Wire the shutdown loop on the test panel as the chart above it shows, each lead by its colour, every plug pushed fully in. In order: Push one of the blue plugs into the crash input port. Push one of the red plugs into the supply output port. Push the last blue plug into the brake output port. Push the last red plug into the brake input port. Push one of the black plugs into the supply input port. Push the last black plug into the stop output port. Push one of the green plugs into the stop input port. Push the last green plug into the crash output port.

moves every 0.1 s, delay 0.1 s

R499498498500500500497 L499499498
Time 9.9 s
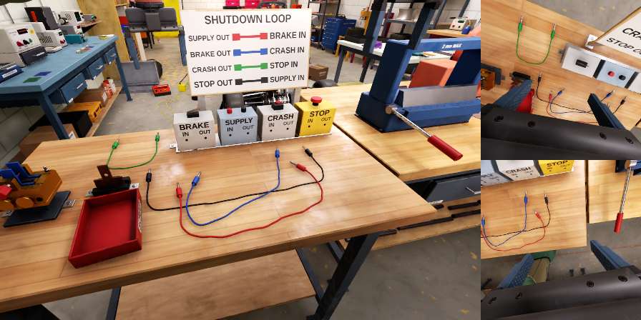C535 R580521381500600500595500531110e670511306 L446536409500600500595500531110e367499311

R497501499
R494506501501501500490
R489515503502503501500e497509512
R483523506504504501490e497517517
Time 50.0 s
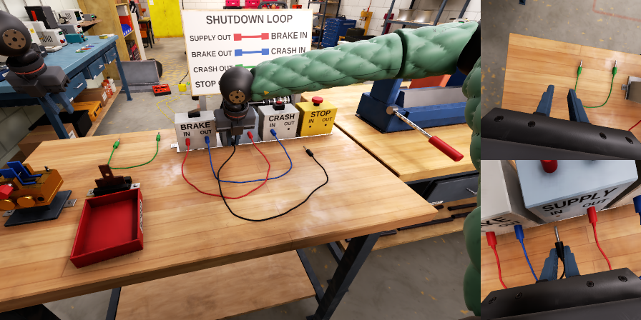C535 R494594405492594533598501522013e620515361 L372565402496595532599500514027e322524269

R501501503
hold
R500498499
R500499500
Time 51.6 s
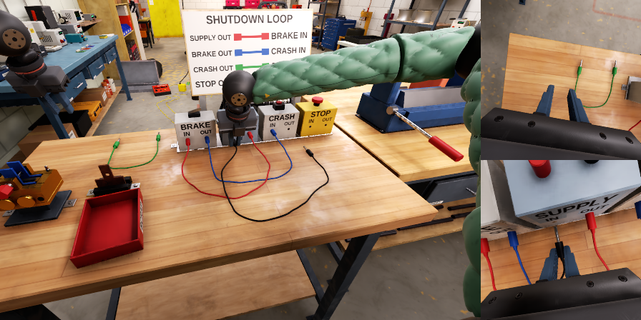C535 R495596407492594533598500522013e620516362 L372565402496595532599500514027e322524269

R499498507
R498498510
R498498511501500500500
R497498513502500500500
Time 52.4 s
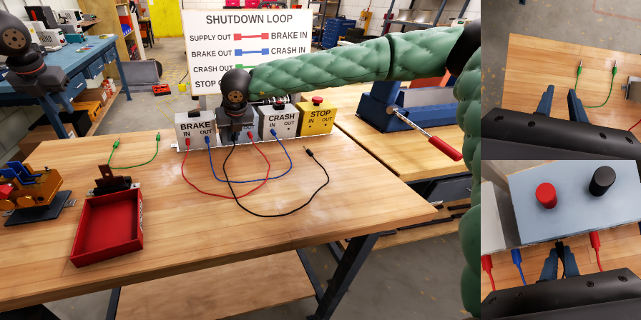C535 R493596417492593535598500522013e616516364 L372565402496595532599500514027e322523269

R498498512
R498498512
hold
hold
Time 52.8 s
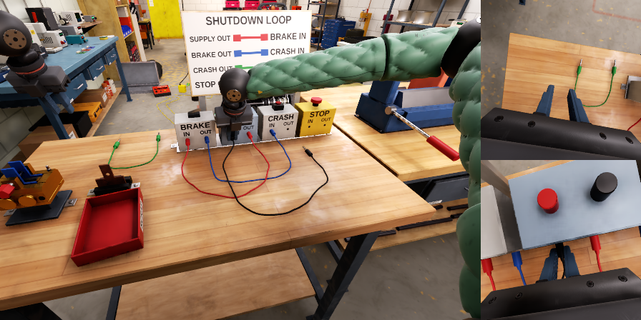C535 R492596418493594534598500522013e615516366 L372565403496594532599500514027e322524271

hold
R499498505502500501500
R500498500501500500515
R500498498501500500500
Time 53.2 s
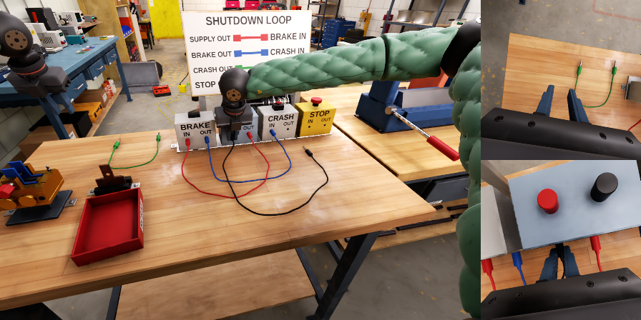C535 R492596418493594534598500522013e615516365 L372565403496595532599500514027e322524271

hold
hold
hold
R502494496
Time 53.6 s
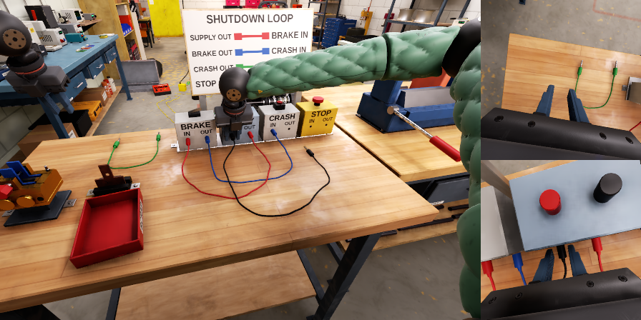C535 R493596416493594534598499522028e616516363 L372565402496595532599500514027e323523268

R503492496
R506486494
R511481493
R520479492
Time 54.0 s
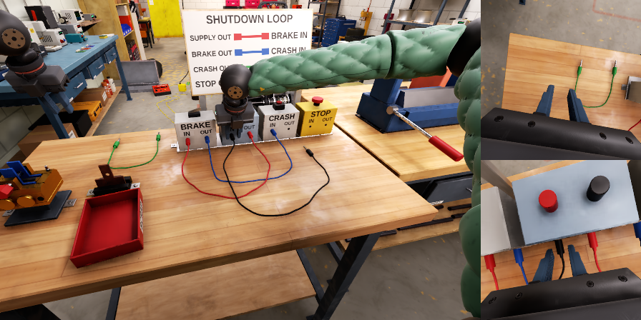C535 R494593415493594534598499522028e618515363 L372565402496595532599500514027e323523269

R530480492500499500500e523499486
R540484492e532503481
R547490493499499500500e538509478
R551496493e540514476
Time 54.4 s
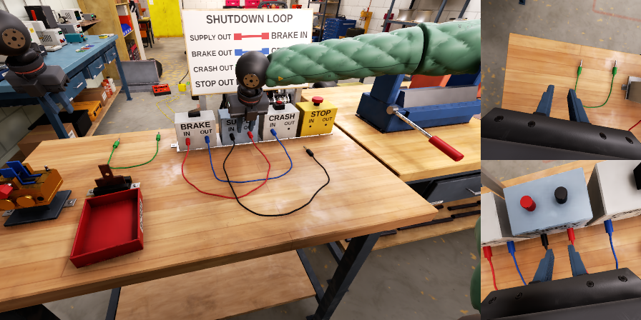C535 R506585412492594535597499523028e630514355 L372565402496595532599500514027e323523269

R551498494e539517475
R552499493500500500500e539519472
R552499493500499500500e536519471
R551499493
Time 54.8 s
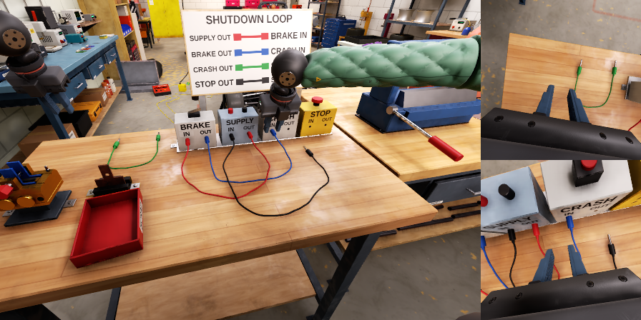C535 R528584410492594534597500524028e649521342 L372565402496595532599500514027e322524269

R550500494
R545507494
R540513495500499499500
R531520496
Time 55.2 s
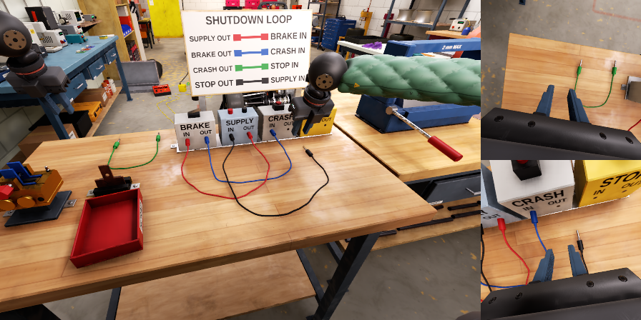C535 R549586407491594534597500525028e664532327 L372565402495595532599500514027e322524269

R523524496
R512517497500500500500
R505509498
R501502498
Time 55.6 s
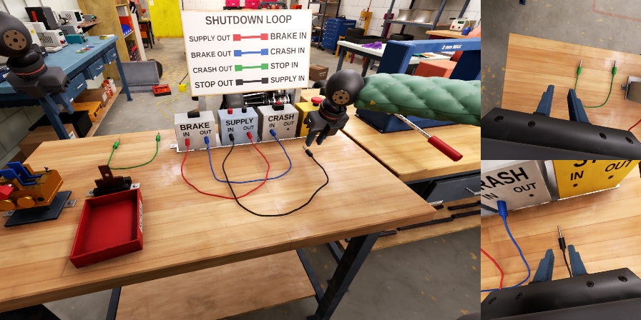C535 R559595406491594533597500526028e670540319 L372565402495595532599500514027e322524269

hold
R500498499
hold
hold
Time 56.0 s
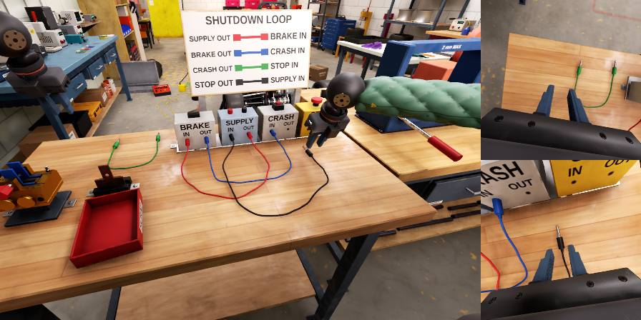C535 R560596406491594533597500526028e671540319 L372565402496595532599500514027e322524269

hold
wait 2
R498498498
hold
Re495493506
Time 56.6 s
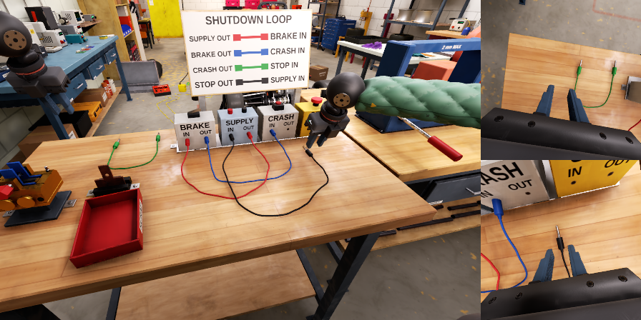C535 R560596406491594533597500526028e671540319 L372565402495595532599500514027e322524269

R499498499
hold
hold
R500502499
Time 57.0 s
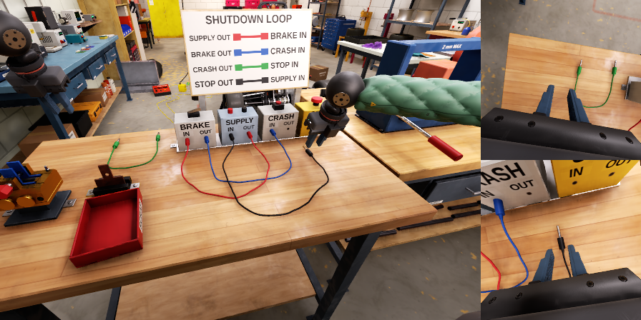C535 R559596406491594533597500526028e671539319 L372565402496595532599500514027e322524269

R499506500
R499512502
R498516503
R498516503
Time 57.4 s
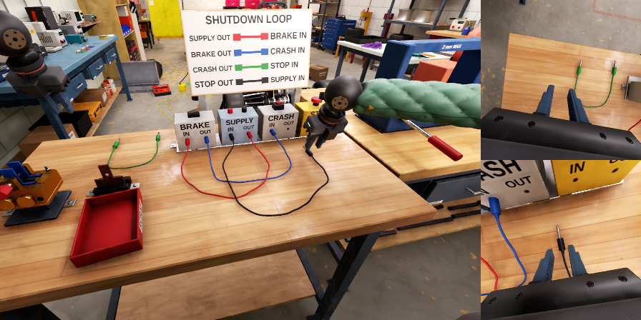C535 R559599407491594533597500526028e670539320 L372565402495595532599500514027e322524269

R499513502
R499509501
R499505500
hold
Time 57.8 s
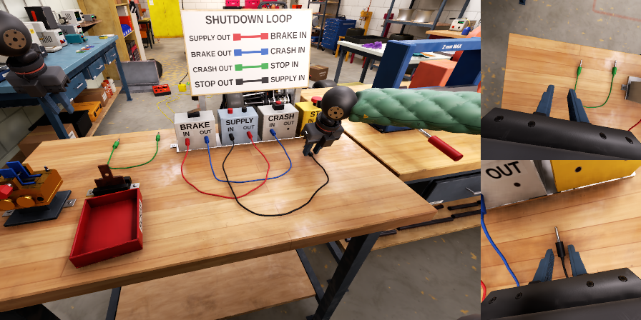C535 R559606408491594533597500525028e669540321 L372565402495595532599500514027e322524269

hold
R499498499500500500472
hold
hold
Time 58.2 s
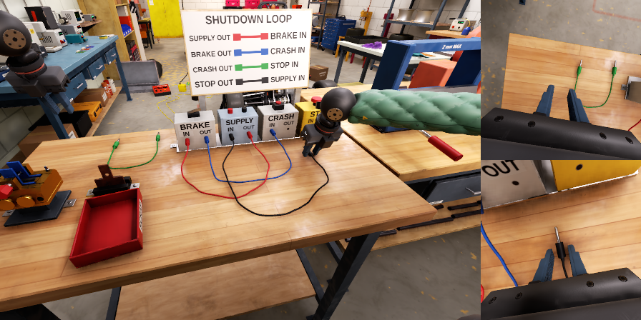C535 R559606409491594533597500525026e669540321 L372565402495595532599500514027e322524269

hold
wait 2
R500495498
R501492498
R504489499
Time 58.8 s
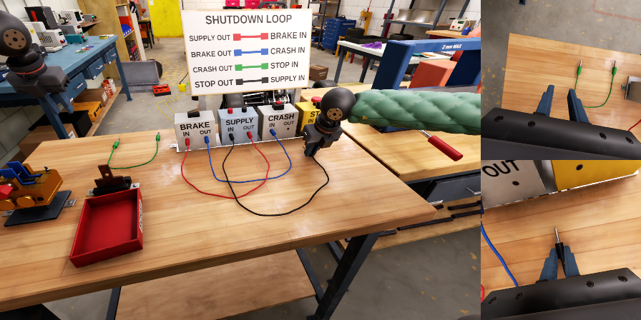C535 R559606409491594533597500525013e669540321 L372565402495595532599500514027e322524269

R509487502
R517485508500501500500
R524484514
R531486519500502500500
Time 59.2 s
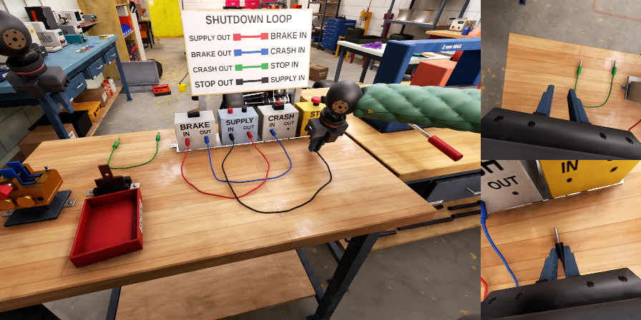C535 R563601410491594533597500525013e671541319 L372565402496595532599500514027e322524269

R534488523e502498496
R533490524500502499500
R527491523
R519495519
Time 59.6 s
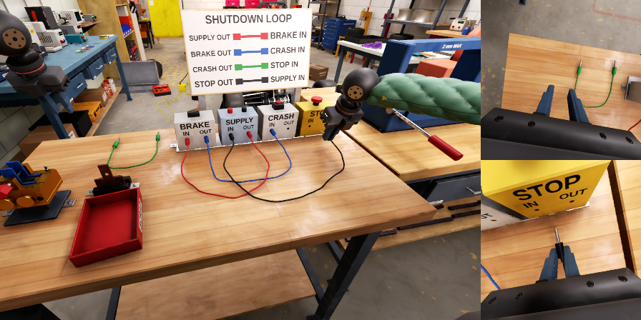C535 R577596420492594533597500523013e673542315 L372565402495595532599500514027e322524269

R511497515
R505497509
R500498503
R499498500
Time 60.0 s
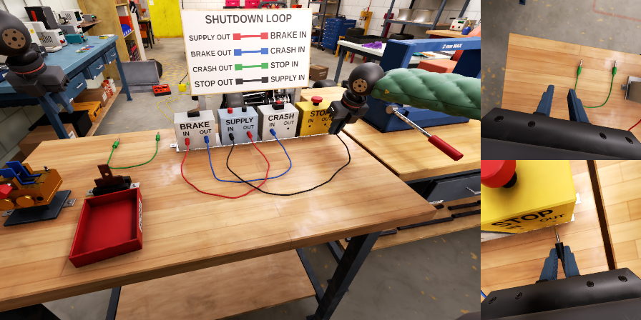C535 R583595427493594533597500522013e673542315 L372565402495595532599500514027e322524269

hold
hold
hold
R499498501
R498498503
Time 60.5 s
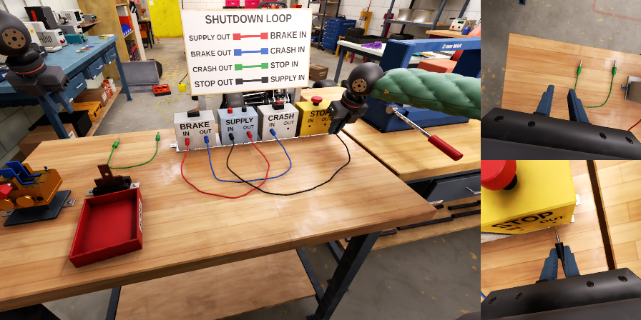C535 R583596428493594533597500522013e673541316 L372565402495595532599500514027e322524269

R498498505
R498498507
R497498509
R496498511501501501500
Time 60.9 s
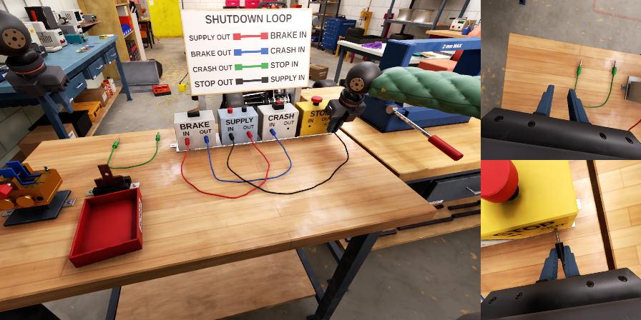C535 R582596431493594533597500522013e671540318 L372565402495595532599500514027e322524269

R496498513502501501500
R496498513503500500500
R496497513
R496498515503500501500
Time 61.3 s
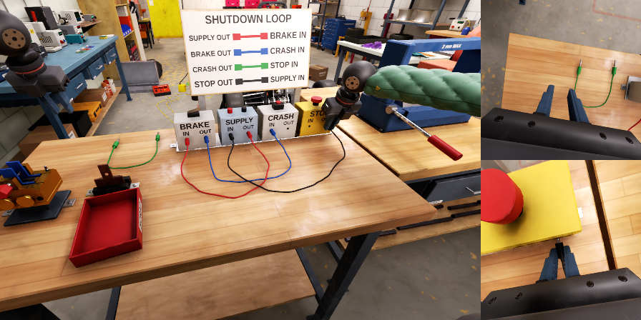C535 R581596436492594534598500522013e669539321 L372565402495595532599500514027e322524269

R496498512
R497498512e492492510
Re493493509
hold
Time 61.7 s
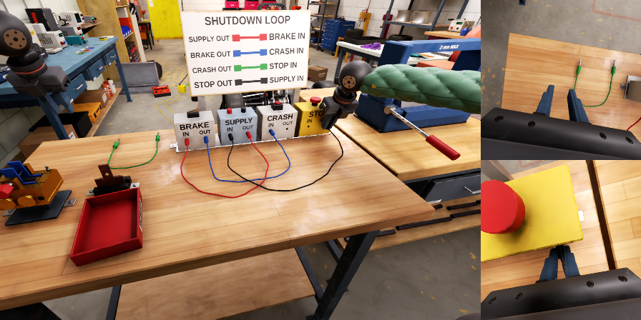C535 R580596439492594533598501522013e667538325 L372564403495594532599500514027e322524271

hold
R499499500500500500500 B500500500
hold
hold
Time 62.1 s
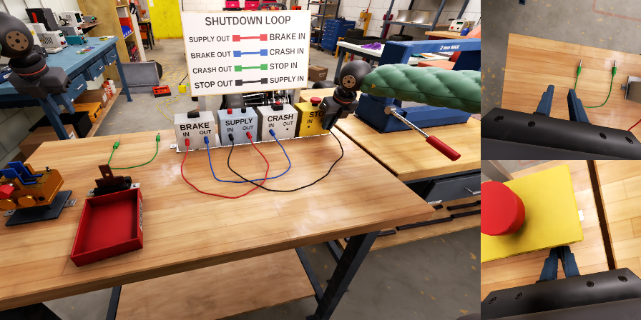C535 R580596438492595532598501522013e667537325 L372566404496595532599500514027e322524271

hold
hold
hold
R499499500
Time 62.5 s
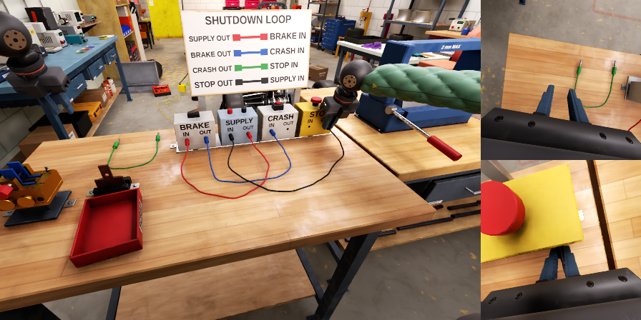C535 R580596438492594532598500522013e667537324 L372565403495595532599500514027e322524270

R500498499
R500498498
hold
hold
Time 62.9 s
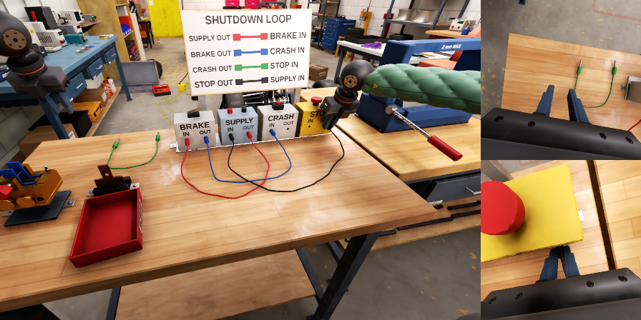C535 R581596437492594533598501522013e668538323 L372565402496595532599500514027e322524269

R500498497500500500515
hold
hold
hold
hold
